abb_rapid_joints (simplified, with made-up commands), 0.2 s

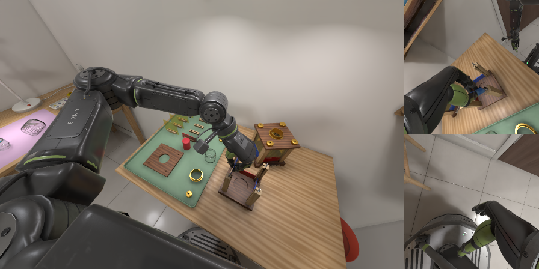R joints -35 14 -5 41 -91 8 -135, -63 -312 445, 37 52 -77, -37 -67 -64, 96, tips 15 -12 123, 21 106 124, 4 106 125, -13 107 122, -28 104 102. L joints 96 33 -96 118 100 -52 -19, 343 -7 1020, 7 5 -100, 17 98 6, 0, tips 15 -39 124, 24 -52 126, 5 -53 125, -10 -43 56, -22 -41 51. Torso joints 457. Base. Head 19 48. Camera 95 25 1425, 63 22 -74, 32 -95 0
T_ROB_R: MoveAbsJ [-35.0,13.7,-4.6,40.7,-91.0,8.3,-135.0], v10, fine, tool0;
T_ROB_R: g_MoveTo 96.0;
T_ROB_R: Set_thumb [15.0,-12.0,123.1];
T_ROB_R: Set_index [21.1,105.7,124.2];
T_ROB_R: Set_middle [4.0,106.4,125.3];
T_ROB_R: Set_ring [-12.5,106.7,121.6];
T_ROB_R: Set_little [-28.1,104.4,102.2];
T_ROB_L: MoveAbsJ [96.1,32.8,-95.7,118.1,100.5,-52.1,-18.7], v10, fine, tool0;
T_ROB_L: g_MoveTo 0.0;
T_ROB_L: Set_thumb [15.3,-39.3,123.6];
T_ROB_L: Set_index [23.8,-52.2,125.5];
T_ROB_L: Set_middle [5.3,-52.6,125.4];
T_ROB_L: Set_ring [-10.1,-43.4,55.8];
T_ROB_L: Set_little [-21.7,-41.4,50.8];
Set_torso [457.3];
Set_base [0.0,0.0,0.0];
Set_head [18.8,48.0];

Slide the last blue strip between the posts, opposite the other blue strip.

T_ROB_R: Set_index [21.1,105.6,124.3];
T_ROB_R: Set_ring [-12.6,106.7,121.6];
T_ROB_L: MoveAbsJ [96.7,32.9,-96.1,118.5,99.2,-52.0,-15.4], v20, fine, tool0;
T_ROB_L: Set_thumb [18.5,-53.2,118.7];
T_ROB_L: Set_index [22.0,-43.5,121.7];
T_ROB_L: Set_middle [5.2,-46.3,122.4];
T_ROB_L: Set_ring [-10.2,-43.7,55.6];
T_ROB_L: Set_little [-21.0,-40.6,51.4];
Set_base [0.1,-0.1,0.0];
